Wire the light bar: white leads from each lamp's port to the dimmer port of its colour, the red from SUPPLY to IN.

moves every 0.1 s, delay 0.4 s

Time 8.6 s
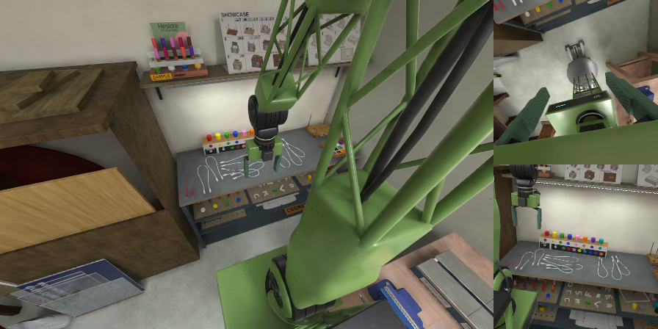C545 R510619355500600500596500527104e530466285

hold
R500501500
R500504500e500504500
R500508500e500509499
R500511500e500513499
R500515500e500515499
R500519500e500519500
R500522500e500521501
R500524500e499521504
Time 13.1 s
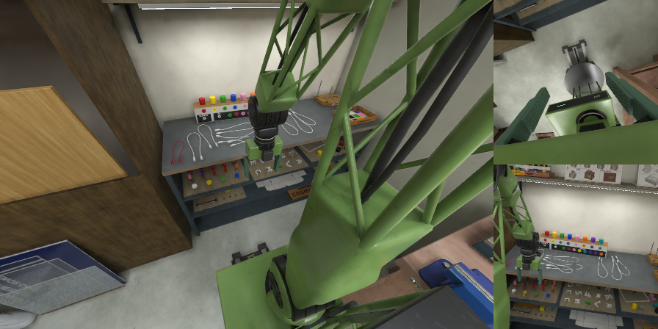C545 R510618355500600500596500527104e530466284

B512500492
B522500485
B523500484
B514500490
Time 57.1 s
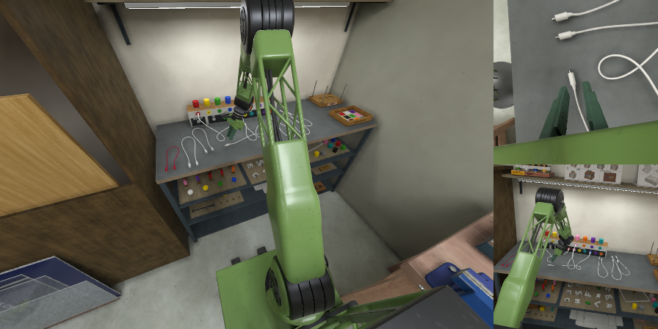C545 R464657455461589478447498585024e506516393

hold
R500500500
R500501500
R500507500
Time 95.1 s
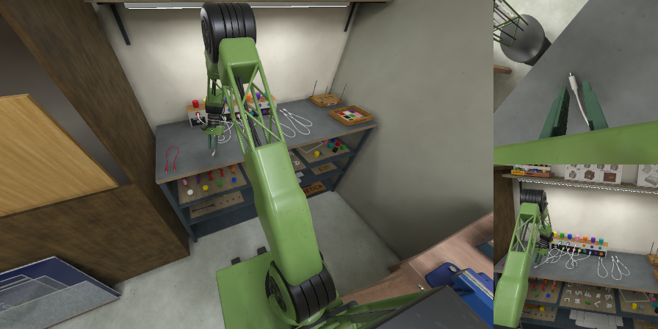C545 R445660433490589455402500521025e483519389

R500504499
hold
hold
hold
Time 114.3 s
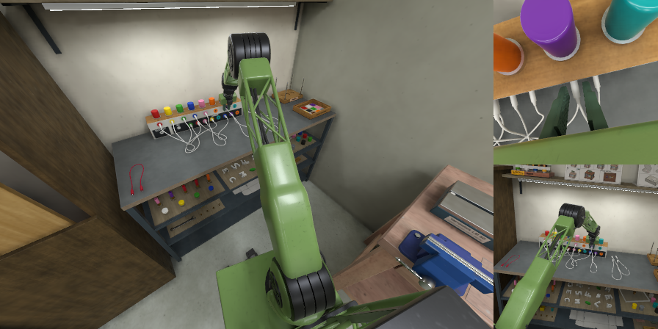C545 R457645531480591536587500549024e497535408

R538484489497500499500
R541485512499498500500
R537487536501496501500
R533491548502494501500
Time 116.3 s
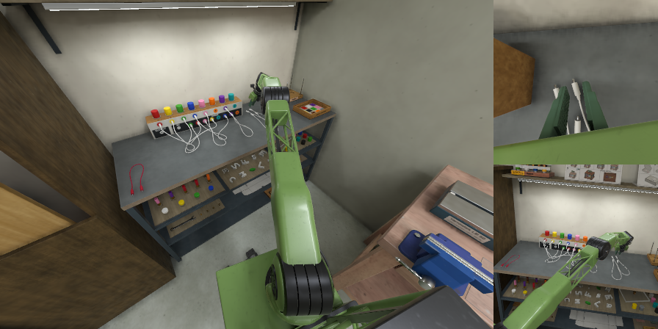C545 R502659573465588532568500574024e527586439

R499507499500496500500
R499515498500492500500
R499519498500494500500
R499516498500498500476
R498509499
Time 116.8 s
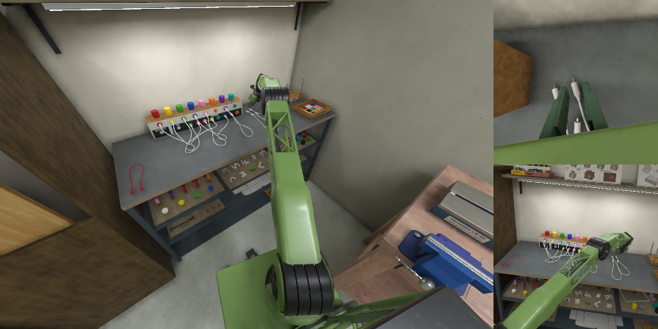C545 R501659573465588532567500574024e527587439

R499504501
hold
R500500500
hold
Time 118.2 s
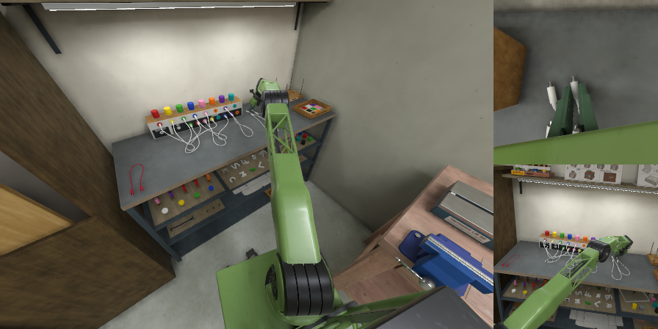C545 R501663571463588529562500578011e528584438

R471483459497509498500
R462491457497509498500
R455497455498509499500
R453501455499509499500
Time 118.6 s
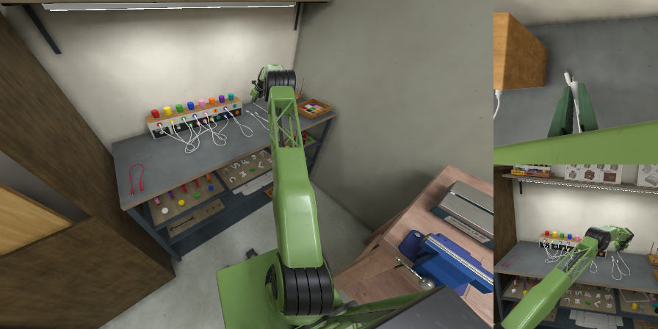C545 R502645560467589532570501571011e526556426

R454502455500509499500
R453502455501508500500
R453503457502506500500
R451506459502505501500
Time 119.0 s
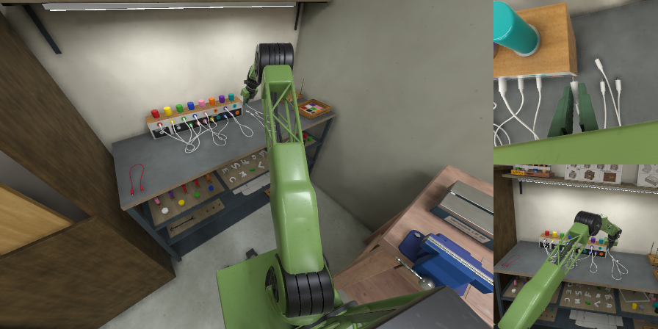C545 R487641543472590533578501562011e517540416

R452515469502504501500
R457529489
R466537507
R479532515500500501500
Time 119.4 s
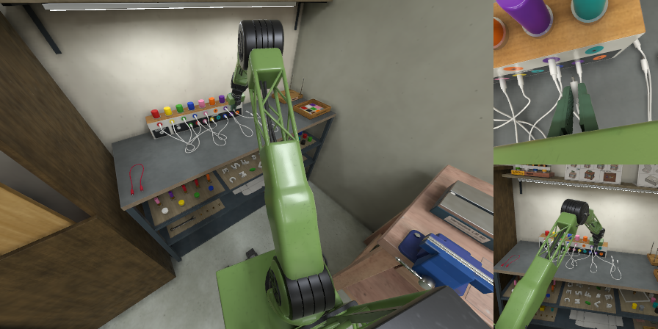C545 R464643521477589539586499551011e500524400

R490519512
R497509507
R499504503
R500500501
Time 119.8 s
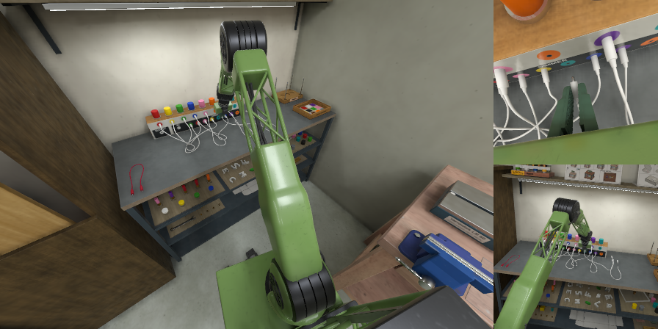C545 R447655517478589540587500549011e490532403

hold
hold
R499500502
R498500504
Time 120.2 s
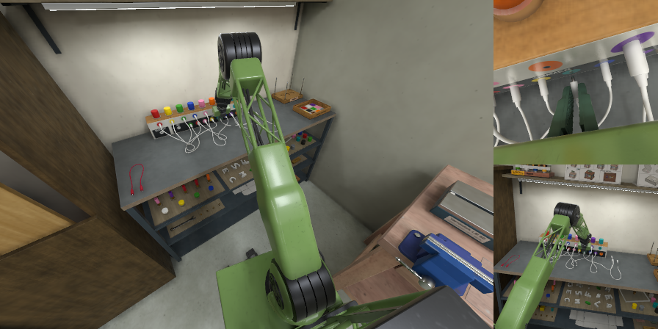C545 R445659520477588541587500549011e489535406

R497500505
R496500506
R495500508
R495500510
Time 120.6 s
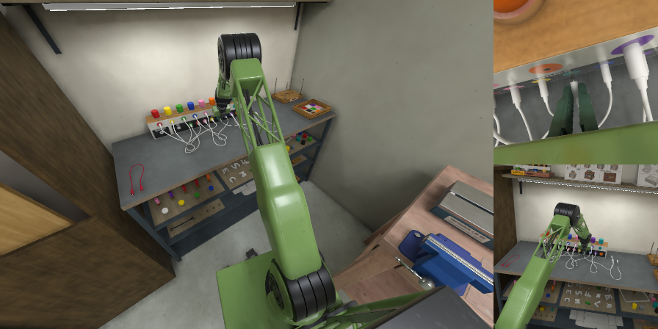C545 R445659521477588541587500549011e489536406

R495500509
hold
hold
R499500502
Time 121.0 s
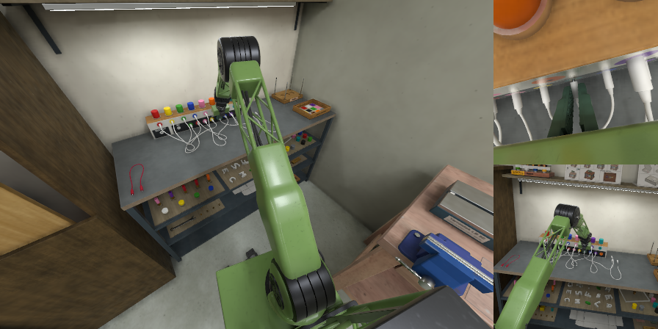C545 R443659524477589540587500549011e488538408

R500500500501500501513
R501500500
R500500500501500500500
hold
R501498498
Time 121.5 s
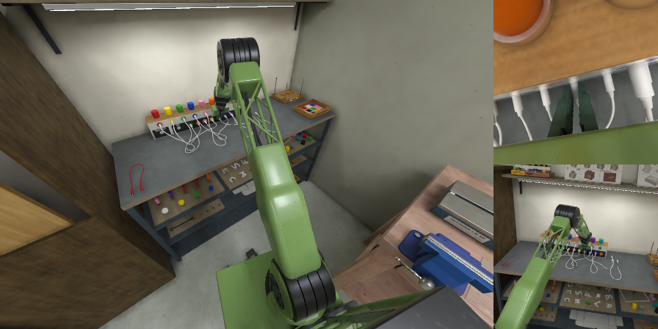C545 R443659524477589540587500549011e488538408

R504489494
R507476488
R513463479499499499500
R521458475497497499500
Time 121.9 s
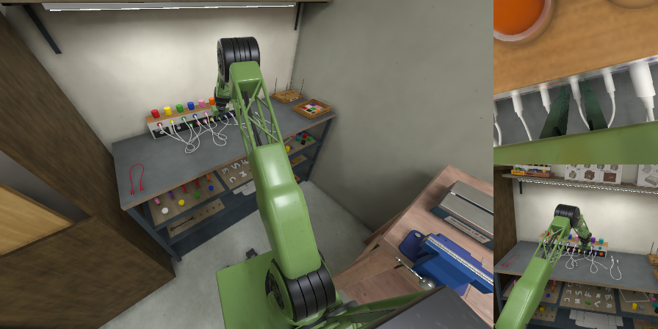C545 R443659524477588541587500549024e488538407

R533462490497495499500
R544474511497494498500
R548487529497493499500
R547494538498493500500
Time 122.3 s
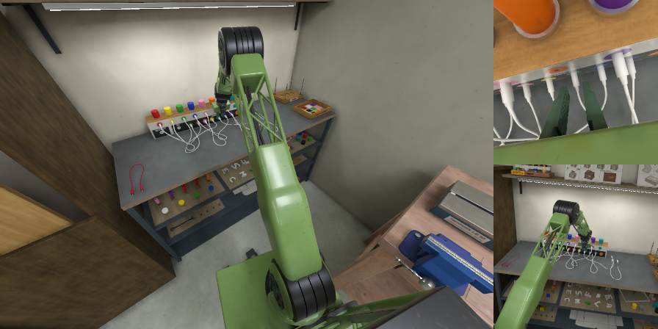C545 R448647517477589540586500550024e493525398

R546500542499492500500
R544501542500492500500
R544501543501492501500
R543504544502491501500
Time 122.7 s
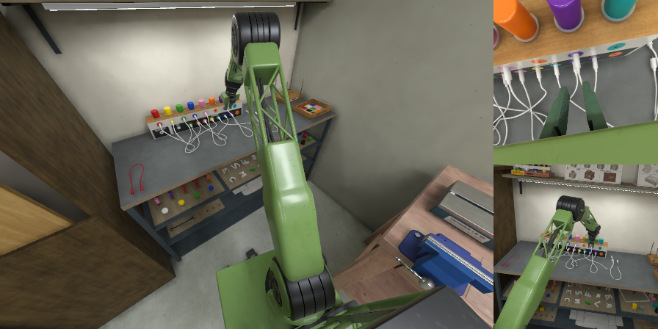C545 R466637523475591534581501558024e506527404

R539512545502490501500
R531521544502490501500
R516535538502492501500
R500545529502495501500
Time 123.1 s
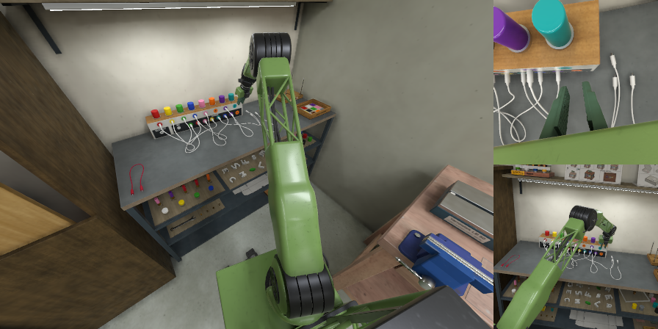C545 R486637542470591530573501568024e519542417

R493540520
R494527512501499500500
R496512505
R498506502
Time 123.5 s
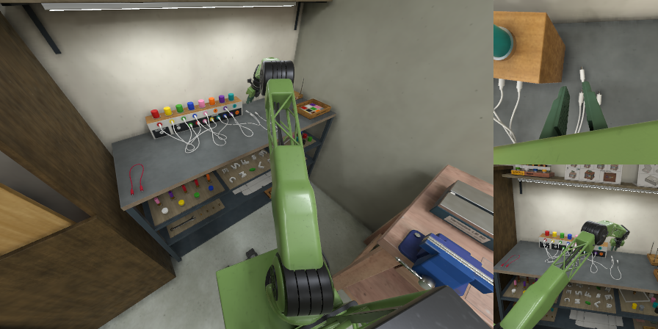C545 R497648560465590528563501578024e524567431

hold
R500500500
hold
R500500500
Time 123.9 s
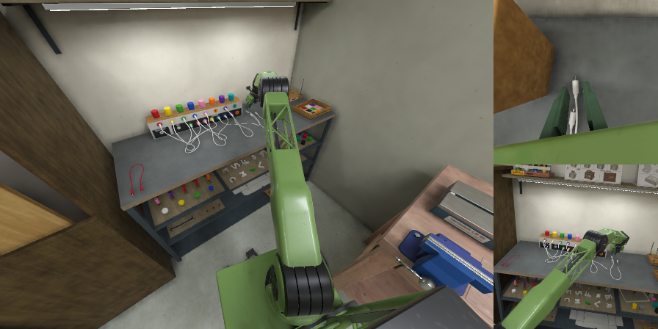C545 R494659564465589528562500579024e523575435

R500501500500502501500
R500505497503508504500
R500510494505514506500
R499513497505512505500
R497518504503508503476
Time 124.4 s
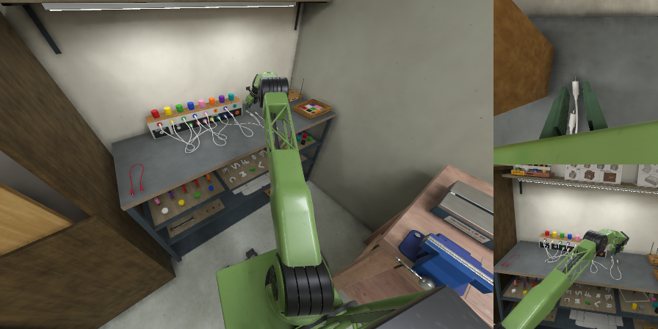C545 R494659564465589528562500579024e523575435

R497514505
R498505502501501500500
hold
hold
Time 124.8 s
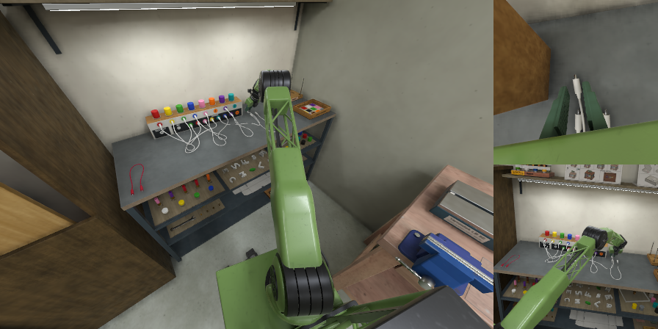C545 R494664564464584539574500567024e523568432

hold
hold
hold
R503491495
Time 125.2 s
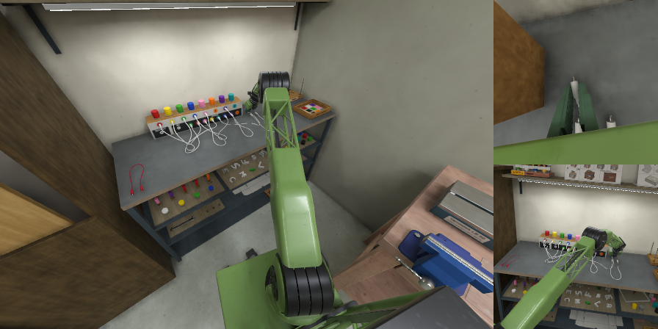C545 R493666565464584541576500566011e523569432

R507479488499501500500
R511463481500504500500
R512457476500508500500
R506457469500510499500
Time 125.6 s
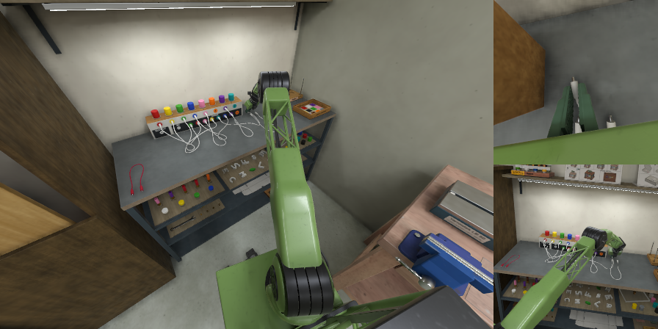C545 R494665563464584541575500566011e523567431

R496463465500510499500
R479477462499509500500
R466491462498508500500
R457502469
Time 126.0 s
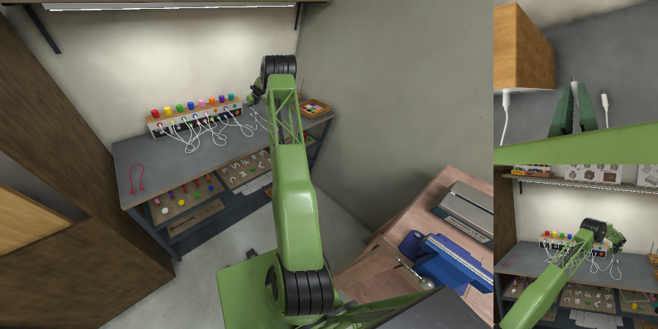C545 R498648553469584545582500557011e524546420

R457505477
R468507493499499500500
R479505506500498500500
R491504509
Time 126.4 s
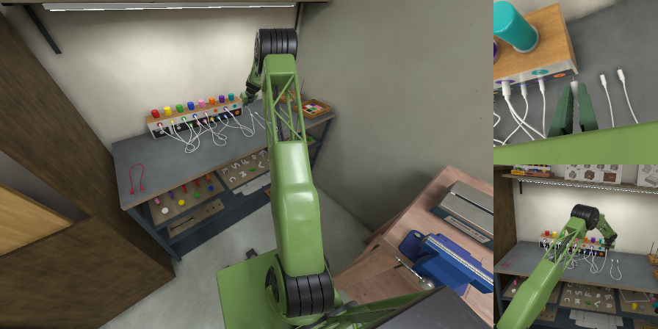C545 R488642539474584548588500548011e518533410

R496501504
R499499501501500501500
hold
hold
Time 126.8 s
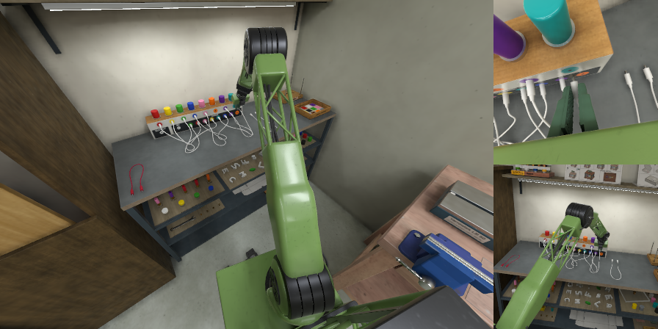C545 R475644537474584547587500549011e509533409

hold
R499499502
R498499504
R497500505
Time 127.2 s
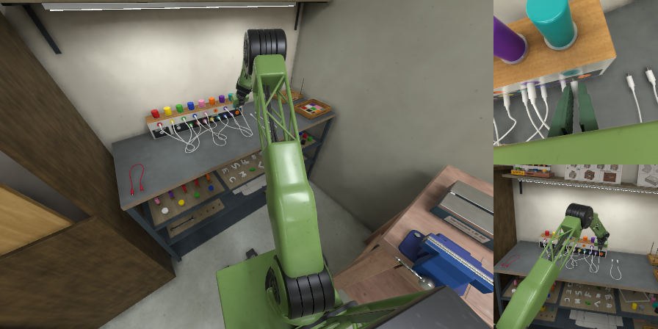C545 R475644537473584548587500549011e509533409

R496500506
R495500508
R494500510
R495500510501500500500
hold
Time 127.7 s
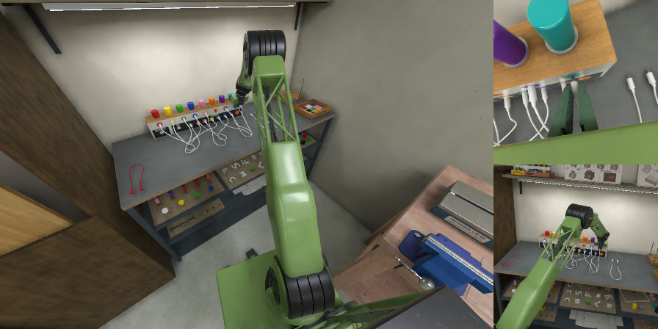C545 R474644539473584547587500549011e509534410

hold
R499500503
R500500500502500500513
R500500500
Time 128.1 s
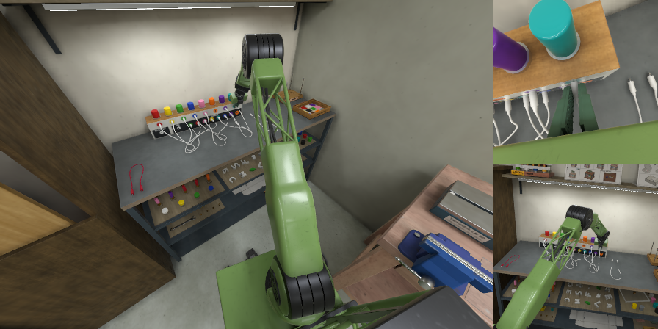C545 R472644541473585546587500550011e508536412

R500500500
R501501500500500501500
R501499499
R503490495500501500500
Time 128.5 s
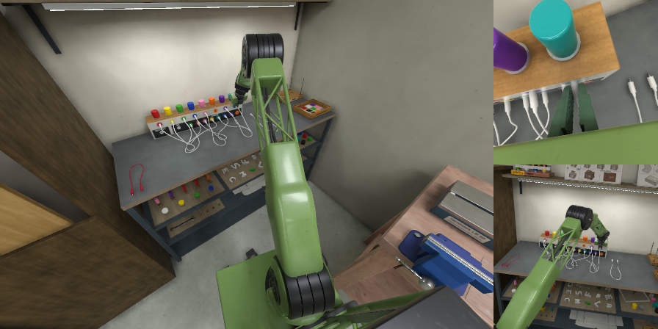C545 R473644541474584547587500549011e508536411

R508482490
R523480490498500499500
R537487495497498498500
R543504509497497498500
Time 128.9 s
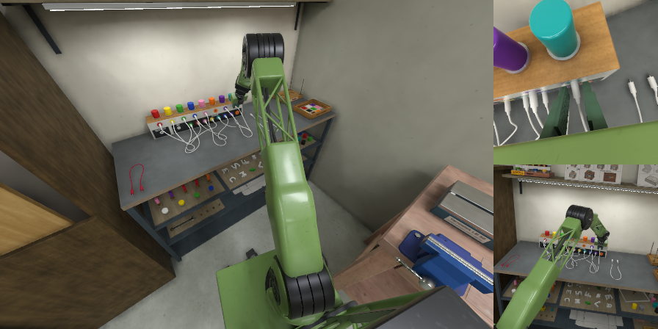C545 R473643540473584547587500549024e508534410

R543520522496496498500
R542531530496495498500
R540530531497495499500
R538528531499497499500
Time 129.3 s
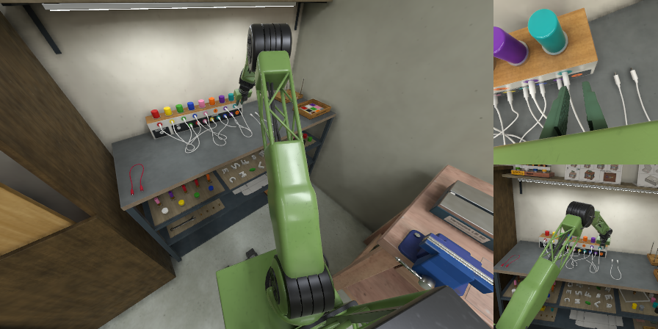C545 R482637537474585545587500550024e513530407

R535528529
R524522520
R515517512501501500500
R506510506
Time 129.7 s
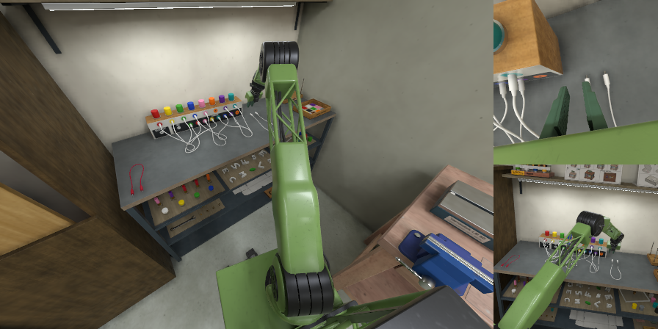C545 R503649551473588538583501556024e526549422

R502504502
hold
hold
R500508498500502500500
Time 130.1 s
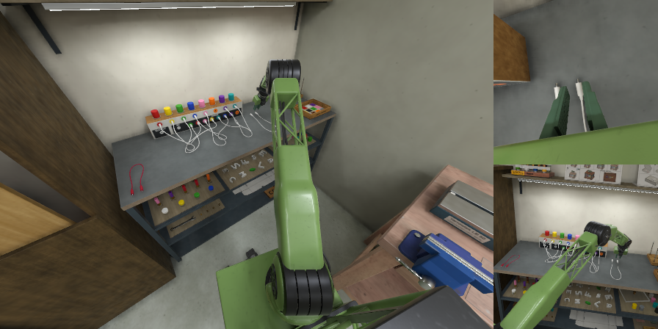C545 R512658558474588539583500556024e531558427

R501516496500503500500
R501518497
R500515499500500500476
R500510500
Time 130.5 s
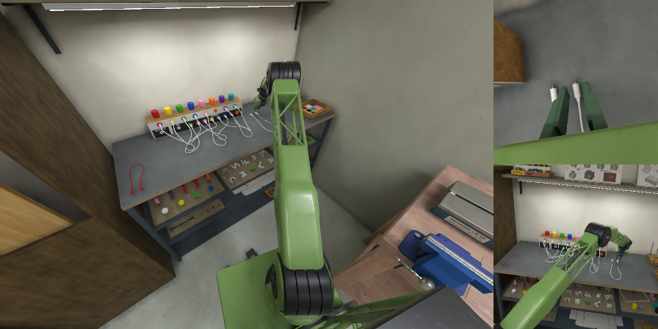C545 R513660558474588539584500555024e531558427

R500504500
R500501501
R499502501
hold
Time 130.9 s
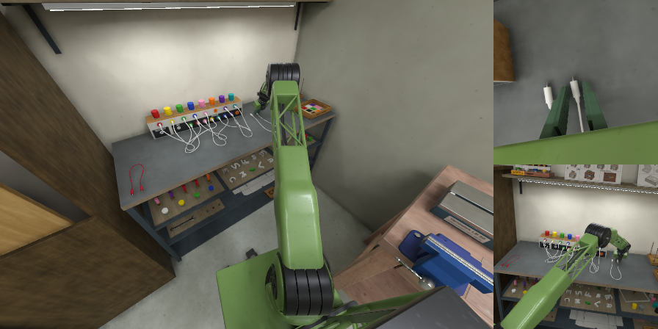C545 R513666558475588540584500554022e531560428

hold
hold
hold
R498486499
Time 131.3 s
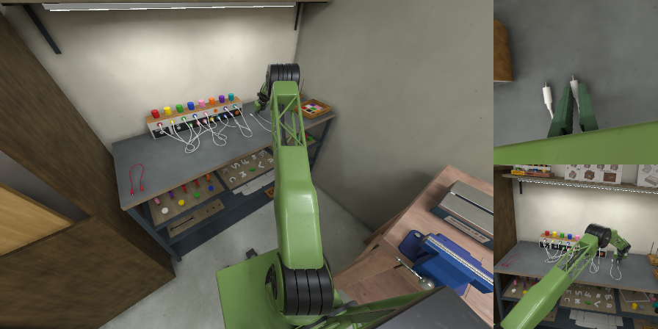C545 R513666558475588540584500554011e531560428

R496470495501500501500
R489457481500501504500
R481457467497502507500
R473460456494503510500
R467470451491504512500
R460487458490503513500
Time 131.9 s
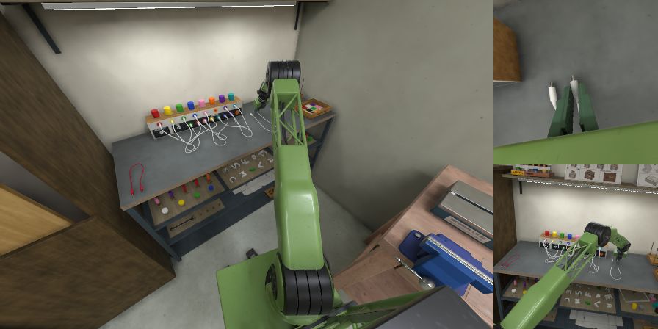C545 R511658556474587541584500554011e530551423

R454504471490501512500
R456525495493500510500
R463537514496500507500
R474536519498500504500
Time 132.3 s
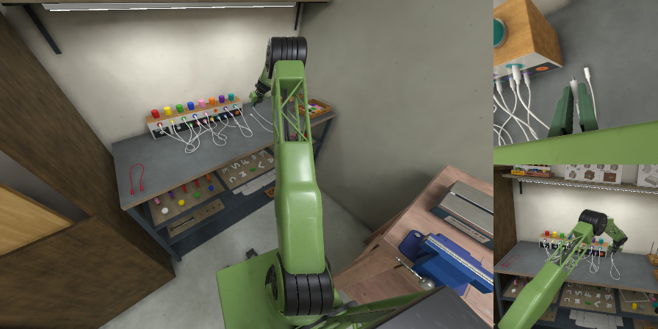C545 R499642537462586535586518548011e526534412

R482523514500499502500
R491510507
R497506503
hold
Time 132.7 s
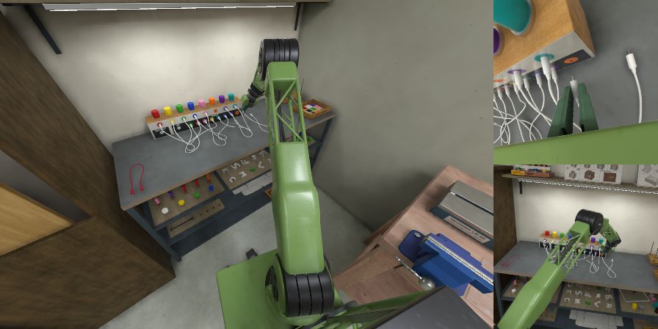C545 R481654536452583526583533545011e520546419

hold
hold
hold
hold
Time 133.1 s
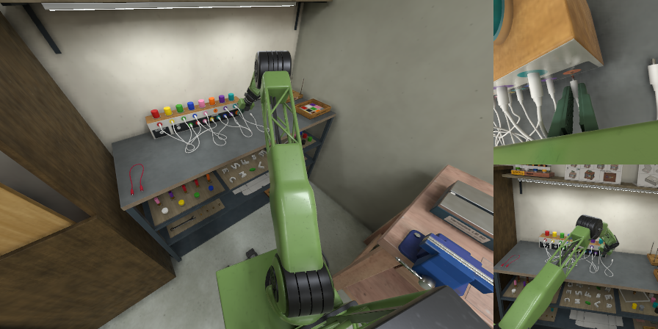C545 R478658539451583527582534546011e519549422

R499500502
R498500504
R498500505
R497500506
R495500508
R494500510
R496500508
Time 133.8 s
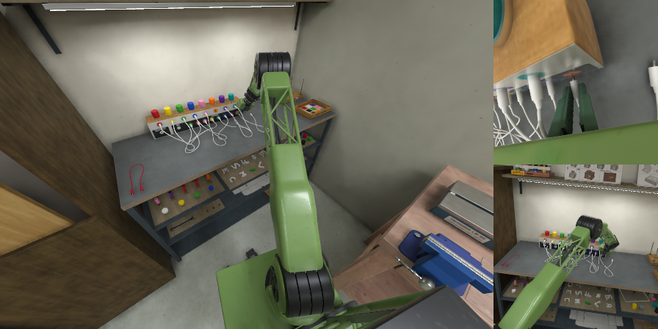C545 R477658540451583526582534546011e518550422

hold
hold
hold
R499500502
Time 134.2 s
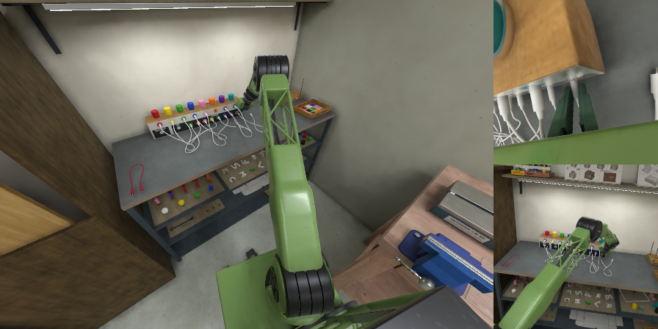C545 R476658542451583525582534546011e517553424

R500500500501500501513
hold
R500500500501501500500
hold
R501498499
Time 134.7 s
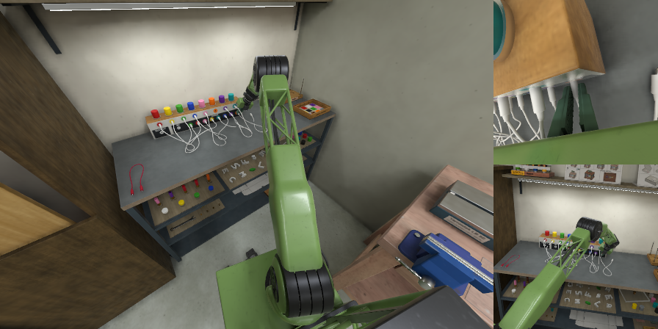C545 R476658542451583526582534546011e518553424

R507491498
R515483497500502499500
R526485500502506491500
R534493505503509483500
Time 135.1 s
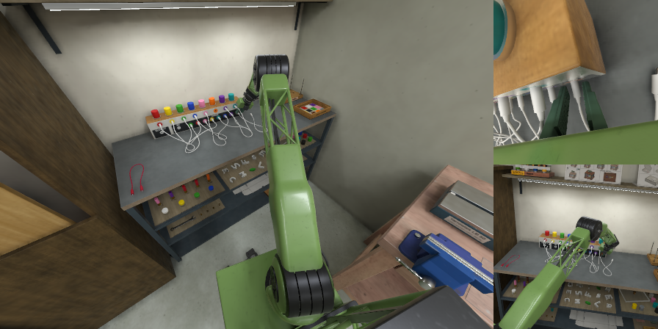C545 R476658542451583527582534546024e518552423

R538499511505510480500
R543507520508511481500
R538513522507509486500
R525516519504505493500
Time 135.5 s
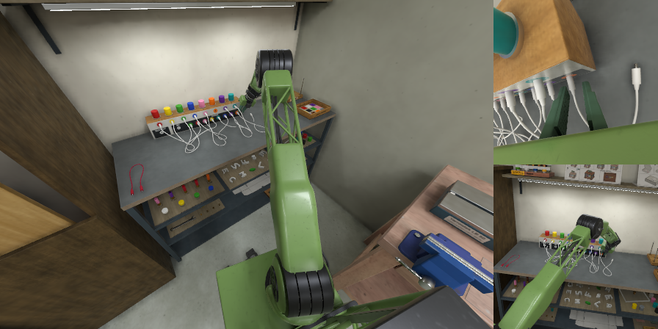C545 R483653542457585530586529543024e519547420

R513512512
R505507506
R501503502
hold
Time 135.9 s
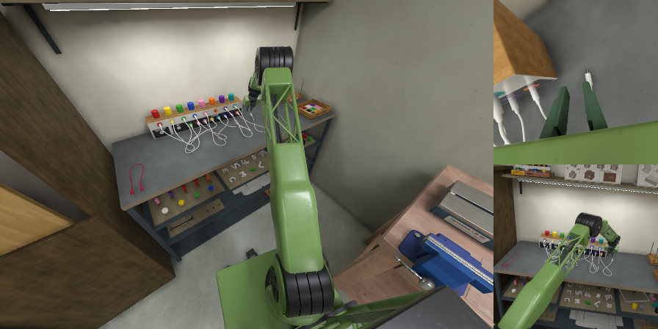C545 R501656550485589543595501530024e520548421

hold
R500508500
R499516500
R499518500
